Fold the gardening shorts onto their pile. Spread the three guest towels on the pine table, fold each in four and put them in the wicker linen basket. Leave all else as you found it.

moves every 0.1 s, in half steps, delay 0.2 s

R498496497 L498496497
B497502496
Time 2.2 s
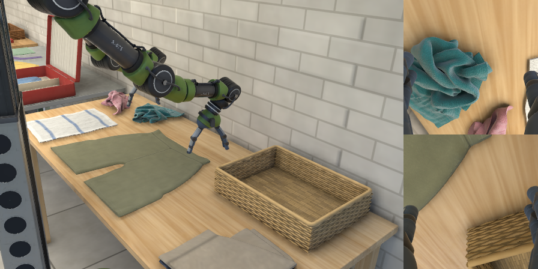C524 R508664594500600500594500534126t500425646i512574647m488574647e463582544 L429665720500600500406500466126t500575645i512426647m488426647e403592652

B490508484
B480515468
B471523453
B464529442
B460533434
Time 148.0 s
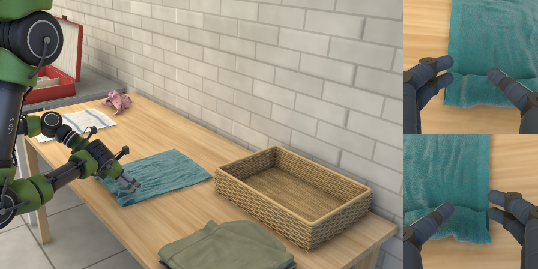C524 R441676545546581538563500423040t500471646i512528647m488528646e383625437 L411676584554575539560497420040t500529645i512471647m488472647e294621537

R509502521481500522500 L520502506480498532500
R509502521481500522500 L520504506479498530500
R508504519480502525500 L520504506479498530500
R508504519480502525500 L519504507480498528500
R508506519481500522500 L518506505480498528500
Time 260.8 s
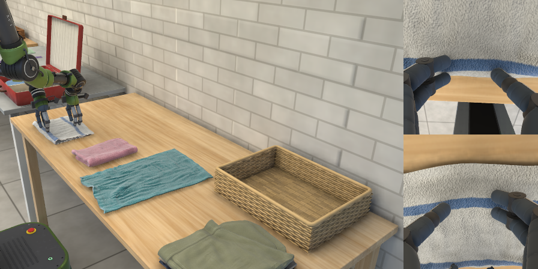C524 R345685703500600500564500423048t500467645i512532646m488532646e332594615 L318686682501600501561500421048t500533646i512468646m488468646e232593672

hold
L498498497
hold
hold
hold
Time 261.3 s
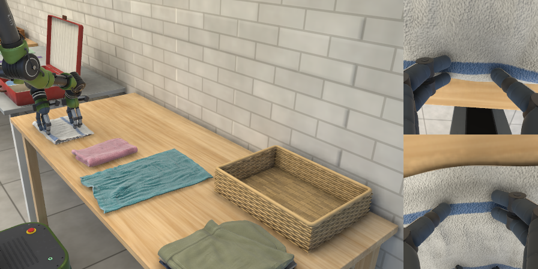C524 R345687704500600500562500422048t500467645i512532646m488532646e332594616 L318687682500600500562500422048t500533646i512468646m488468646e232593673

hold
R498496497m500500501
Ri500499501 L498498497
hold
Rm500499500
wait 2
R499498498
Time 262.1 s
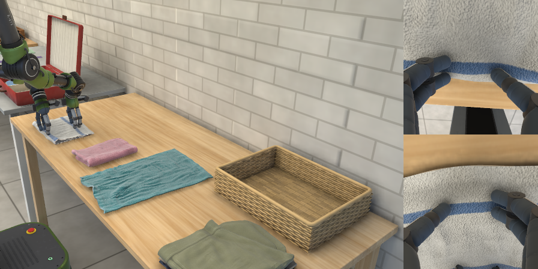C524 R345687703500600500562500422048t500467645i512532647m488532647e332594615 L318687682500600500562500422048t500533646i512468646m488468646e232593673

R499500498i500500499 L499500498
R499502498 L499502498i500499500
R499502498 L499504498
Lt500500499
R499500498m500500499 L499502498i500499501
R499502498 L499502498
hold
Lt500500501
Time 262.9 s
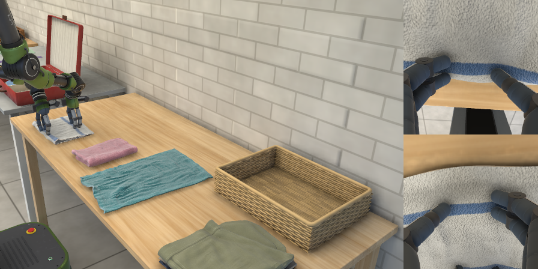C524 R345688703500600500562500422048t500467645i512532646m488532646e332594616 L318688682500600500562500422048t500533645i512468647m488468646e233593673

hold
Rt500500501
Rm500499501 Lm500500501
Ri500500501 Lt500501500
hold
Rt500505499i500496500m500496500 Lt500496500i500504500m500504500
Rt500506500i500495500m500495500 Li500505500m500506500
R499502498i500495500m500495500 Lt500495500i500505500
Rt500505500i500495500m500495500 L499504498t500495500i500505500m500506500
Rt500506500i500495500m500495500 Lt500495500i500506500m500506500
Rt500506500i500495500m500495500 L499502498t500495500m500506500
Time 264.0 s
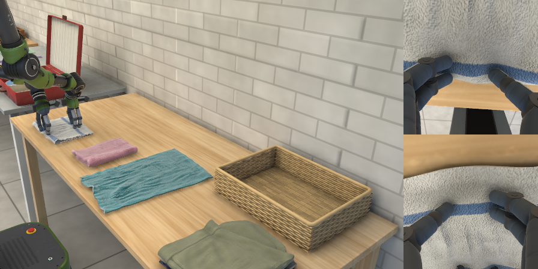C524 R345688704500600500562500422040t500472646i512529647m488529647e332593616 L318688682500600500562500422040t500529645i512471647m488472647e233593673

Rt500506500i500495500m500495500 Lt500495500i500505500m500506500
Rt500506500i500495500m500495500 Lt500495500i500505500m500506500
Rt500506500i500495500m500495500 Lt500495500i500505500m500506500
Rt500506500i500495500m500495500 Lt500495500i500505500m500506500
Rt500506500i500495500m500495500 Lt500495500i500505500m500506500
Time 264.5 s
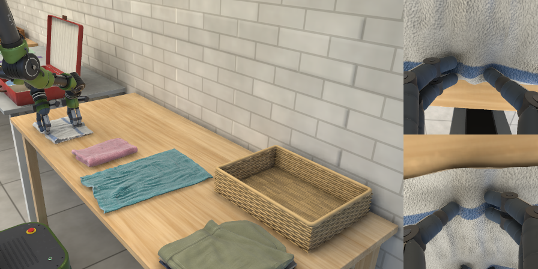C524 R345688704500600500562500422027t500479646i512523647m488523647e332593616 L318688682500600500562500422029t500523645i512477647m488478647e233593673

R499504496t500506499i500495500m500495500 L496504498t500495500i500505500m500506499
Rt500507499i500495500m500495500 Lt500495500i500505500m500507499
R499502496t500504500i500494500m500494500 Lt500495500i500505500m500507499
Rt500501500i500494500 L497502499t500494500i500505500
R499502498i500494500m500494500 Lt500494500i500505500m500506500
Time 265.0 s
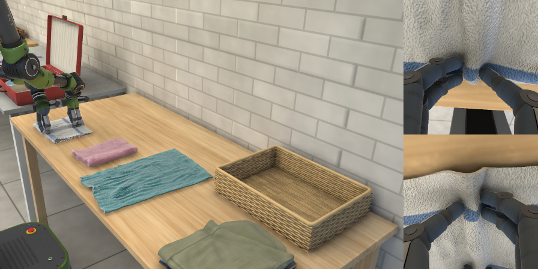C524 R345688704500600500562500422015t500486646i512518647m488518647e332593616 L318688682501600500562500422017t500518646i512482647m488485647e233593673

Ri500494500m500494500 Lt500499500i500505500m500506500
Ri500494500m500494500 Li500506499m500506499
Ri500493499m500494499 Lt500500499i500506499m500505499
Ri500493499m500493499 L498504497i500506500m500502499
Ri500493499 Li500506500
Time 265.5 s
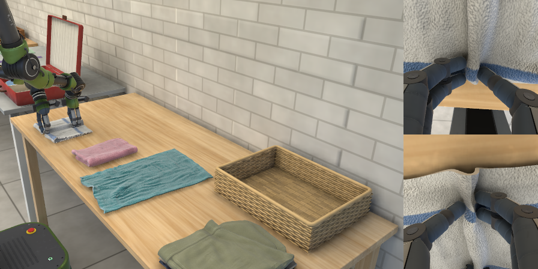C524 R345688703500600500562500422010t500485646i512512648m488513647e332593616 L318688682500600500562500422011t500516646i512487647m488488648e233593673

R499502498i500496499 Li500506500
Rt500507498i500495498 Lt500495498i500505498m500506498
Rt500517493i500487494m500488495 Lt500484494i500513494m500514495
Rt500526486i500480490m500481490 Lt500476487i500520489m500521490
Rt500528484i500478489m500479489 Lt500474486i500521489m500522489
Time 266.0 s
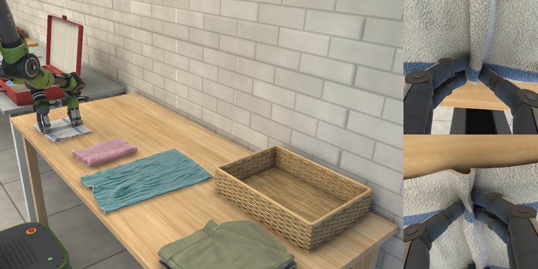C524 R345688703500600500562500422007t500485646i512509647m488509647e332594616 L318688682500600500562500422007t500515645i512491647m488490647e233593673

hold
Lt500480489
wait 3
R501502497 L496504498
hold
hold
R499496498 L496496498
R499490498 L496490498
R499482498501500502500 L497482499501500502500
R500474500 L499474498
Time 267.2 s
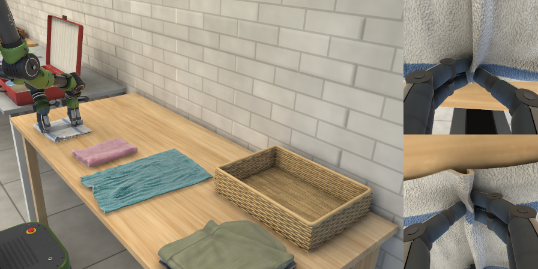C524 R345688703500600500562500422004t500487645i512508646m488508646e332594616 L318688682500600500562500422000t500510642i512493645m488491646e232593673

R500466500501500502500t500526486 L499466498501500502500
R498460501501498502500 L497462499501500502500
R498458504502500503500 L497458502502500503500
R497456507505500504500 L496456505
R495456511505500504500 L492456510505500504500
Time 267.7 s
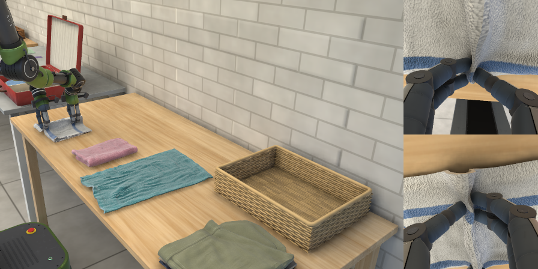C524 R345682704499600501563501422004t500487645i512508646m488508646e331594613 L317682682499600501562501422000t500510642i512494645m488491646e231593672

R490456514505500504500 L490458514506500506500
R486458519506500506500 L488458518509500506500
R484458520509502506500 L485458522509500506500
R484458523509502506500 L484460523510500508500
R484458523509502506500 L484460523510500508500
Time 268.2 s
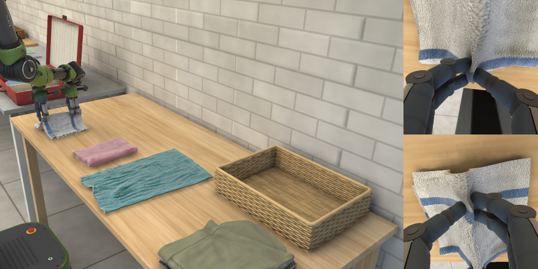C524 R343674707496600504562506422004t500487645i512508646m488508646e331594612 L316673685496600505562506422000t500510642i512494645m488491646e228592671

R484458523509500506500 L483458521510500508500
R485456524510500508500 L484456523510500508500
R484452523510500508500 L484452523510500508500
R485448524513498508500 L484450523510498508500
R484448523513498508500 L484450523513498508500
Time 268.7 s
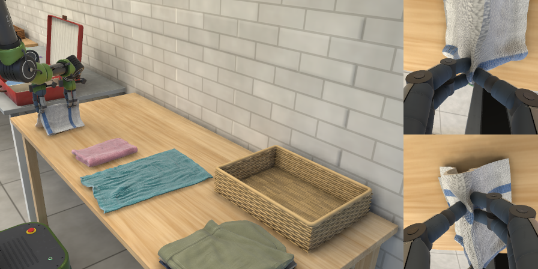C524 R339664713490599512561515422004t500487645i512508646m488508646e330595612 L312664691490599512562516423000t500509642i512494645m488491646e226591670

R485452522514498510500 L484452520513496508500
R488462515511498510500 L488462515513498508500
R494474509511498510500 L491472508513498508500
R501492497510498508500 L501492497511500510500
R510506486510500508500 L511506483508500509500
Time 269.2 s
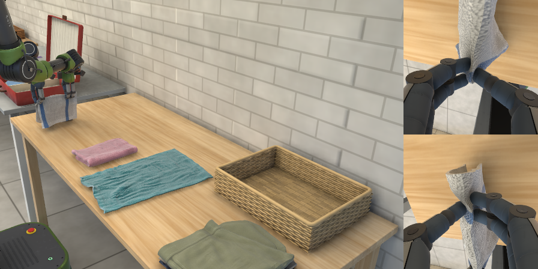C524 R336655717484597520561526425003t500487645i512508646m488508646e330595611 L309655696484597521562526426000t500509642i512494645m488491646e225591670

R519520474507502507500 L520522472505502508500
R526528466507504507500 L526528466505504508500
R526530464506504506500 L526530464505504508500
R526528466507502507500 L525528465507502507500
R524524467507500507500 L523526466506500506500
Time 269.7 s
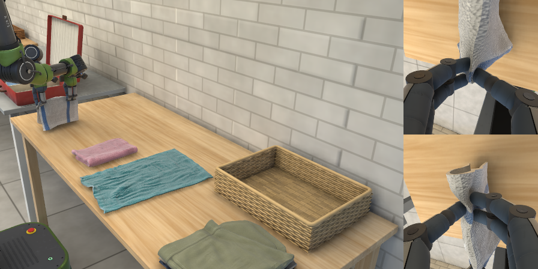C524 R340660713479594525559533426003t500487645i512507646m488507645e330595607 L313660691478594526559534426000t500509642i512493645m488491647e230593676

R524524467506500506500 L524524467508500504500
R526524466508500504500 L524522467508500504500
R524524467508500504500 L525522465508500504500
R526522466508500504500 L523522466505500504500
R524522467508500504500 L525522465505500504500
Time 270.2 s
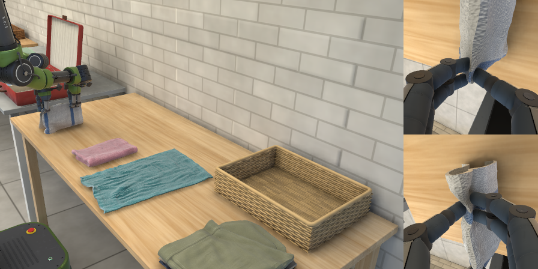C524 R345665707475592530557539428003t500487645i512507646m488507645e330596604 L318665685475592531557540428000t500509642i512493645m488491647e235594679

R525522465508500504500 L524522467505500504500
R523522466506500506500 L526522466505498504500
R525520465506500506500 L523522466505498504500
R526520466505500504500 L523520466508500504500
R524520467505500504500 L523520466508500504500
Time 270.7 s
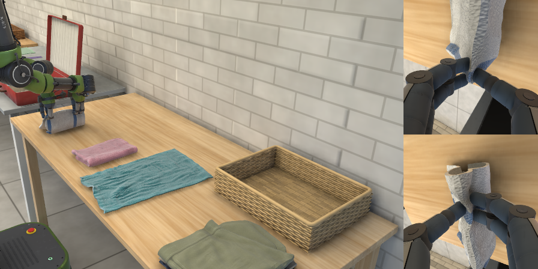C524 R351670699471589535556545430003t500487645i512507646m488507645e330596602 L324671678471589535556545431000t500509642i512493646m488491647e246596681

R524520467506500506500 L526520466506500506500t500481490
R524520467506500506500 L526520466505500504500
R526520466508500504500 L526520466505500504500
R526520466508500504500 L523520466506500506500
R526518466506498506500 L523520466506500506500
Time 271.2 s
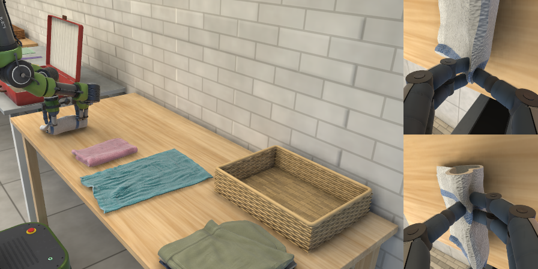C524 R356675693468586539554550433003t500487645i512507646m488507645e332596602 L329675671468586539554551433000t500509642i512493646m488491647e256596679

R526518466506500506500 L525518465505500504500
R524518467505500504500 L526518466505500504500
R522518469505502504500 L524518467505500504500
R521516470505500504500 L521516470505500504500
R520514472505500504500 L519514474505500504500
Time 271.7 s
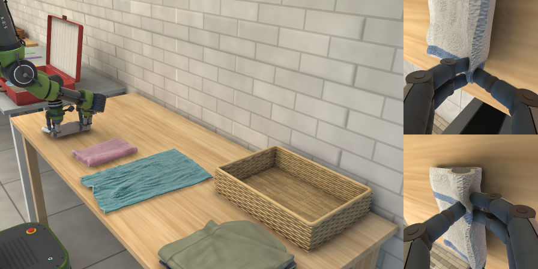C524 R362680686465583543552555435003t500487645i512507646m488507645e335595603 L335680664465583543552556435000t500509642i512493646m488491647e267595676

R518510476504500502500 L518512476504500502500
R514508481 L514508481504500502500
R509506485501500502500 L509506485
R503502491501500502500 L505502489
hold
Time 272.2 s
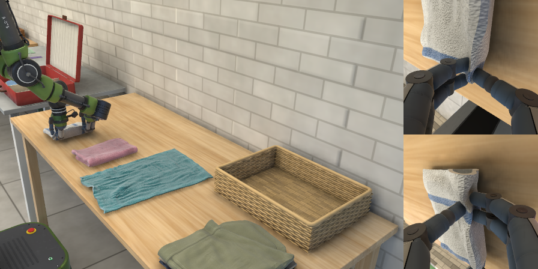C524 R365683681464581545551558437003t500487645i512507646m488507645e338595604 L338683660463581546551559437000t500509642i512493646m488491647e274594673

R499496498
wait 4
L496496501
hold
hold
hold
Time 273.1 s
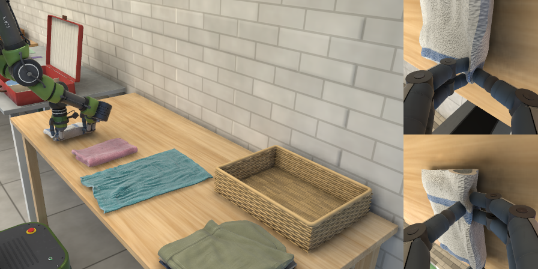C524 R366683680463581546551559437003t500487645i512507646m488507645e340595605 L339683659463581546551559437000t500509642i512493646m488491647e276593672

hold
R501496497i500481490m500482491 L501496497i500518491
R503496493t500518491i500489494m500490495 L503496493t500489495i500510494m500513493
R504494492t500501498i500505499m500505500 L504494492t500504501i500495499m500497498
R506494491t500490500i500515501m500516501 L506494491t500515504i500484501m500487500
R506494491t500487500i500517501m500517501 L505494489t500518504i500483501m500486500
R505494489t500487501i500515501m500516501 L505494489t500516503i500485501m500486500
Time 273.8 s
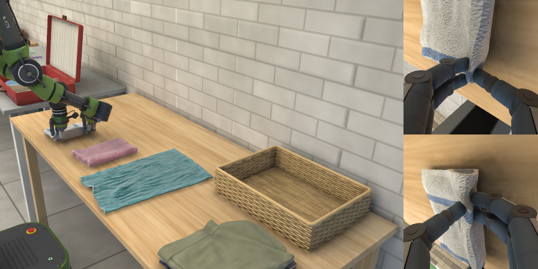C524 R367683680463581546551559437005t500487645i512509645m488508645e340595605 L339683658463581546551559437001t500509642i512492645m488489647e276593671

R503492491t500494501i500507501m500507501 L503494491t500506501i500494500m500494500
R505492489t500499500i500501500m500501500 L504492492t500501500
R507482488496500498500t500501500 L507484488496500498500
R510474486493500493500 L510474486493500493500t500499500
R511466483489500490500 L511468483490500492500t500499500
